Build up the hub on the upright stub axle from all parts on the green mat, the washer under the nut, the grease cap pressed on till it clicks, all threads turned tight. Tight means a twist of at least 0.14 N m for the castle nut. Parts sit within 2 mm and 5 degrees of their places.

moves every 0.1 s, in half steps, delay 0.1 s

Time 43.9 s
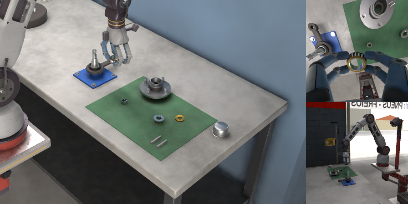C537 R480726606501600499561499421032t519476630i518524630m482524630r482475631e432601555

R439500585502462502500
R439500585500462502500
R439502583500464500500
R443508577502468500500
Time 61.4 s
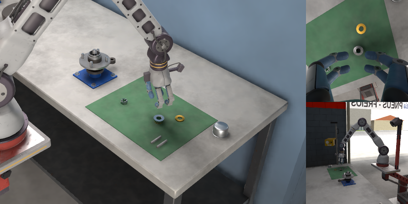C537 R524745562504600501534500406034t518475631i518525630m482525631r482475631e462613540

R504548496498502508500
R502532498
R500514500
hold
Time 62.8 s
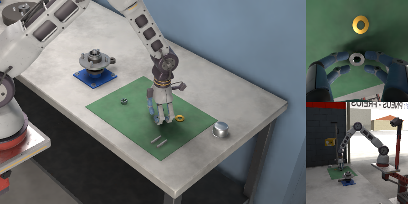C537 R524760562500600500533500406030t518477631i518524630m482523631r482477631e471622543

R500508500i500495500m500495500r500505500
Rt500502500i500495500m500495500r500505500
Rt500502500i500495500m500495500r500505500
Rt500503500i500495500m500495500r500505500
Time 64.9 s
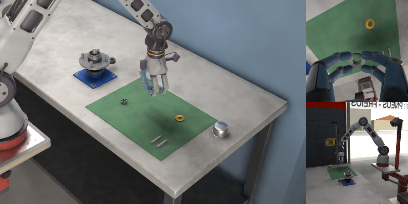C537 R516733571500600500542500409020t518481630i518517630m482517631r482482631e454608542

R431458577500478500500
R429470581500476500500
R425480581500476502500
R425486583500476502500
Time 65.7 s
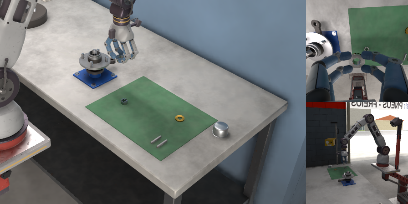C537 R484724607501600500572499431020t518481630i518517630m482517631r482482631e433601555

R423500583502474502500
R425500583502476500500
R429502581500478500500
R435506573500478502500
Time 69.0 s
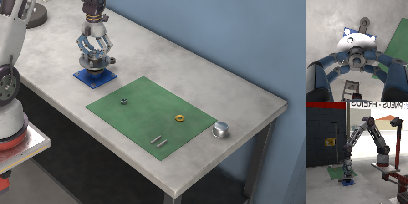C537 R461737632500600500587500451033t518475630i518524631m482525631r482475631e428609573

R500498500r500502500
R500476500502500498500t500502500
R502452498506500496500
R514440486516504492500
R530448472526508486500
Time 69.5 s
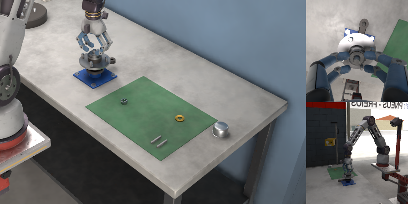C537 R461731632502600503587500451030t518477630i518523631m482524631r482477631e425604567

R538464462532512482500
R542484462534512480500
R542496464532512478500
R538498464532512478500
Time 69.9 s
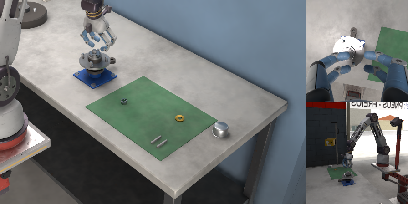C537 R469725625516596525583500444030t518477630i518523631m482524631r482477631e422597554

R536502466532512478500
R538502466532512476500
R540504466530512476500
R546502461530512476500
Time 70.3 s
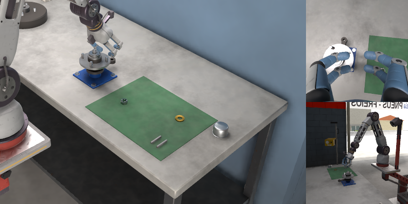C537 R477725618534584543578500437030t518477630i518523631m482524631r482477631e423595549

R551504455528514474500
R557502451526516474500
R569502441518520482500
R581500435512524490500
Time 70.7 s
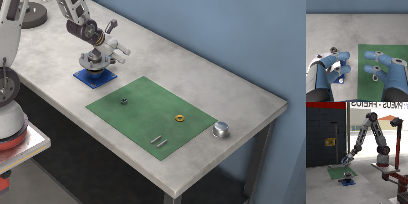C537 R489725609552567553571500430030t518477630i518523631m482524631r482477631e430597548

R589500431506526494500
R591502429500526496500
R591504429498524500500
R589508431498524502500
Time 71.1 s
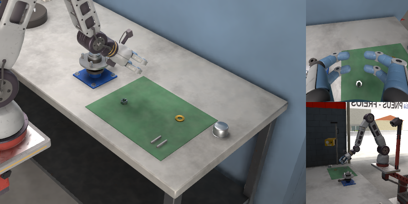C537 R508725594563563545557500418030t518477630i518523631m482524631r482477631e438599544

R583512435492522512500
R575514443486518522500
R563514453482514530500
R554516463482512534500
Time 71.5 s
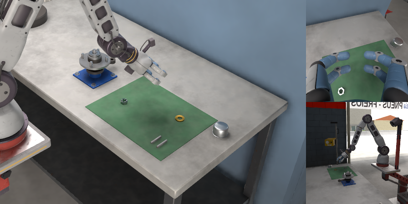C537 R523727582562571533547500412030t518477630i518523631m482524631r482477631e443601540

R546516467482512534500
R544520469482510536500
R540524472484508536500
R540528472484508536500
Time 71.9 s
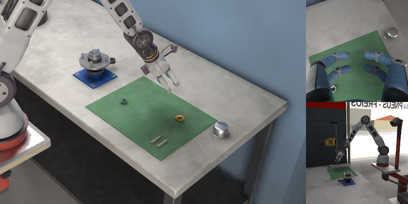C537 R533731575545587519539500408030t518477630i518523631m482524631r482477631e450604539

R536534476484506536500
R534540478484506538500
R532552478486506538500
R528564482486506536500
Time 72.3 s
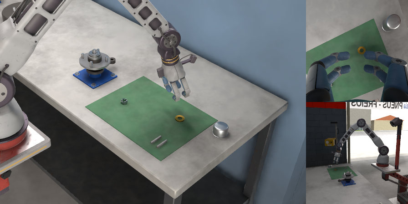C537 R540740569517598506535500406030t518477630i518523631m482524631r482477631e466617541

R520566486490504526500
R512562494494502514500
R506544496498500506500
R502528500
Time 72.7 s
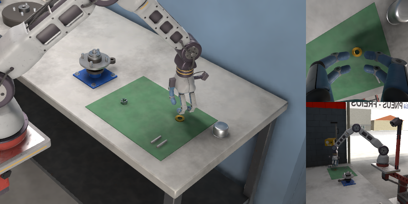C537 R544753566501600500532500405030t518477630i518523631m482524631r482477631e477629543

R500512500500500500500
hold
R500500500
hold
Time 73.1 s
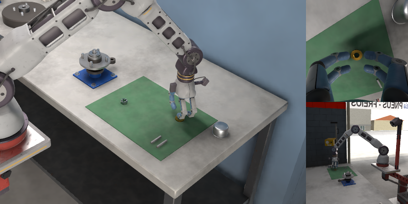C537 R544755566500600500532500405030t518477630i518523631m482524631r482477631e477630544

hold
R498516500
R498534502
R498542502
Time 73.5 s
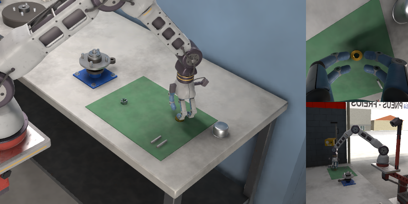C537 R544759566500600500532500405030t518477630i518523631m482524631r482477631e479632544

R500536500i500498500m500498500r500502500
R500528500t500503500i500495500m500495500r500505500
R500518500t500504500i500495500m500495500r500505500
R500510500i500495500m500495500r500505500
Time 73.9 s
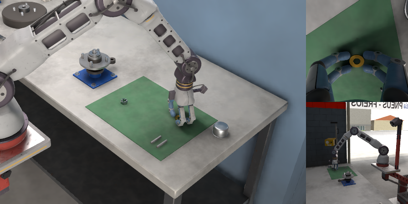C537 R544764566500600500532500405024t518480630i518520630m482520631r482480631e481635545

Rt500503500i500495500m500495500r500505500
Rt500503500i500495500m500495500r500505500
Rt500503500i500495500m500495500r500505500
Rt500503500i500495500m500495500r500505500
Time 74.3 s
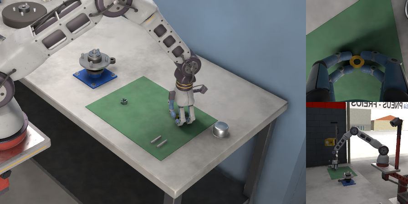C537 R544764566500600500532500405016t518483630i518515630m482516630r482484630e481635545

Rt500503500i500500501m500500501r500500501
Rt500500499i500498499m500498499r500503499
Rt500503498i500494497m500493497r500507497
Rt500505497i500490495m500489495r500510495
Rt500506497m500489495r500511495
R498504500i500490495
R498496500
R498482500
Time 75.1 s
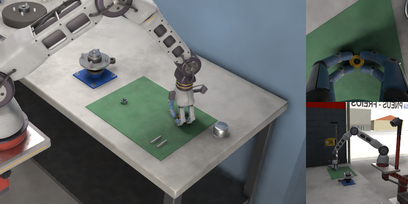C537 R544764566500600500532500405014t518484630i518514630m482515630r482484631e481635545

R500462502r500511494
R498444502
R488422508500498500500
R476408518500496500500
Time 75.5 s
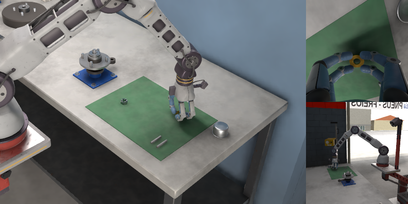C537 R543756566500600500532500405014t518484630i518514630m482515631r482484631e476628544

R462406532500492500500
R448416543500488502500
R435428553500486502500
R427444559500484500500
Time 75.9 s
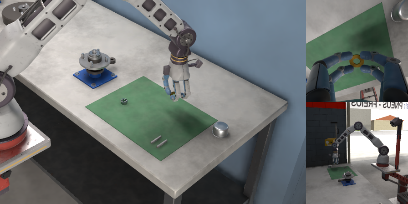C537 R534737574500600500539500408014t518484630i518514630m482515631r482484631e463616545

R419458563500482500500
R417468565500480502500
R415476569500478502500
R413482569500478502500
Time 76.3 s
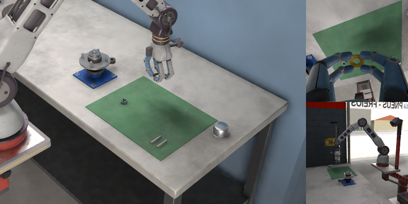C537 R517729587500600500551500414014t518484630i518514630m482515631r482484631e451608550

R411488569500478500500
R413494569500478500500
R413498571500476500500
R413498569500476502500
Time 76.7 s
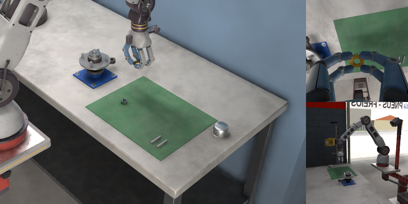C537 R499726602501600500564499423014t518484630i518514630m482515631r482484631e441605556

R411498569500476502500
R413500569500476502500
R413502571500476500500
R413502569502476500500
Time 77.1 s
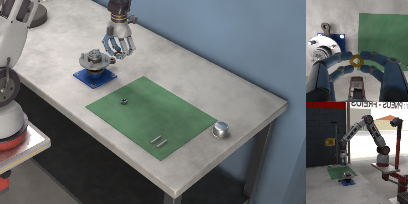C537 R480726616500600499576499436014t518484630i518514630m482515631r482484631e432604562

R417502565502476502500
R425506559500478502500
R443518545500484502500
R464524528500490500500
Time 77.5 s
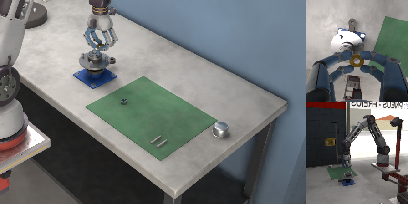C537 R464727629500600500586499449014t518484630i518514630m482515631r482484631e426605568

R484518514
hold
R500500500502500502500
hold
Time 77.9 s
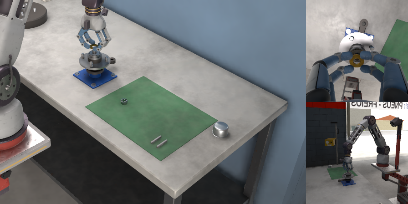C537 R460731632501600500587499452014t518484630i518514630m482515631r482484631e426606570

hold
R500510500
R502518500
R502522500
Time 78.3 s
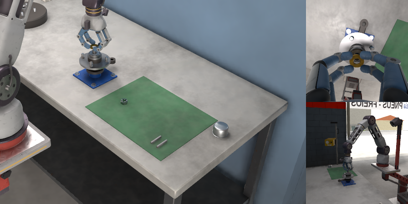C537 R460732632500600500588500452014t518484630i518514630m482515631r482484631e427607571

R500520500
R500520500
R500518500t500504498i500493497m500492496r500509495
R500512500t500501499i500497499m500497498r500503498
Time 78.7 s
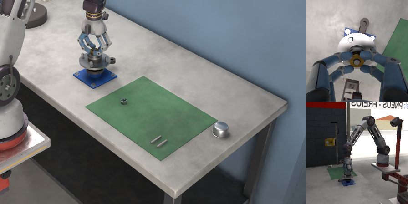C537 R461736632500600500587500452014t518484630i518514630m482515631r482484631e428609573

Rt500499500i500501500m500501500r500499500
hold
Rt500499500m500502500r500499500
Rt500498500i500502500r500498500
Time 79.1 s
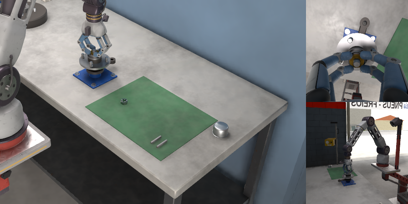C537 R461737632500600500587500452016t518482630i518515630m482516630r482484630e428609573

Rt500496500i500504500m500504500r500496500
Ri500504500m500506501r500494501
hold
Ri500502500
Ri500502500m500501500r500499500
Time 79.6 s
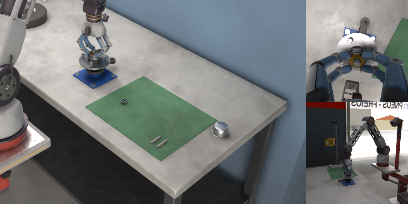C537 R461737632500600500587500452024t518479630i518519630m482521631r482478631e428609573

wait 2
R500498500t500502500i500499500m500498499r500502499
R500478498502500498500i500498500m500497499r500503499
R500456498508500494500t500504499i500495498m500494498r500506498
R508444486518498490500t500505498i500492497m500492497r500508497
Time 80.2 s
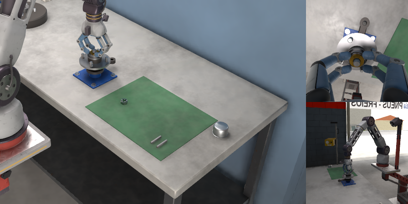C537 R461734632501600501587500452022t518480630i518519630m482519630r482480630e426606570

R516450472526494484500t500499500i500500501m500500501r500500501
R524464460530492480500t500498501i500503502m500503502
R524482458530490478500
R526494458528490476500
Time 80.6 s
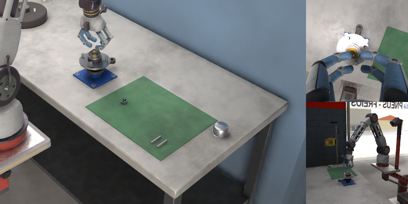C537 R465725626512597520589498455020t518481630i518517630m482518630r482482630e421597556

R526500458528492472500i500501500
R527502456526492472500
R527504452524492470500
R535506444520492468500
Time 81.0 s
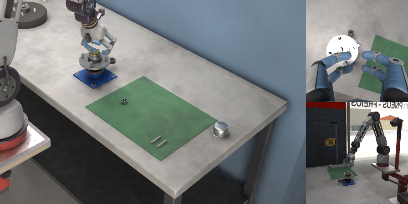C537 R470725618528588539591488460022t518481630i518519631m482519631r482482631e419594548

R545510433512492466500
R549516429496490478500
R549522431478490492500
R545522443468492506500
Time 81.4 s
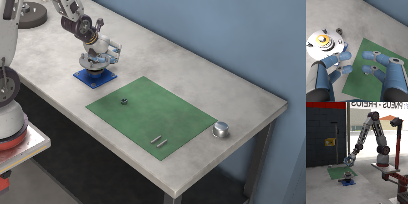C537 R480727605541580544590473466022t518481630i518519631m482519631r482481631e424594544

R537522456466494516500
R532526464466496522500
R528530468468496524500
R526532470470496526500
